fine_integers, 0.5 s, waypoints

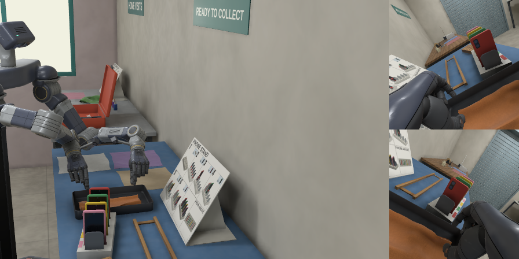R 447 -157 97, 32 -20 -92, 48 -81 34, 21, tips 15 22 124, 16 73 125, 7 43 74, -10 40 66, -22 39 60. L 609 -59 99, 2 -37 -93, -48 81 -34, 22, tips 15 -21 124, 15 -73 125, 6 -43 74, -10 -41 66, -22 -39 59. Base. Camera 1176 -1644 820, -19 94 -28, 98 21 4
44733,-15650,9719,27154,7915,3761,2140,1514,2160,12419,1553,7273,12496,650,4326,7402,-995,4023,6621,-2151,3878,5987,60946,-5945,9927,7538,-29191,5751,2176,1472,-2135,12420,1496,-7293,12518,626,-4330,7395,-959,-4066,6597,-2169,-3914,5922,0,0,0

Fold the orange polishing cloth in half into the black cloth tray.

44231,-14811,10676,27152,7919,3756,2180,1501,2172,12419,1554,7258,12498,649,4332,7371,-995,4022,6630,-2130,3881,5995,60403,-5088,10861,7519,-29170,5738,2188,1477,-2145,12421,1456,-7197,12527,620,-4354,7337,-960,-4028,6505,-2156,-3914,5933,2,5,0
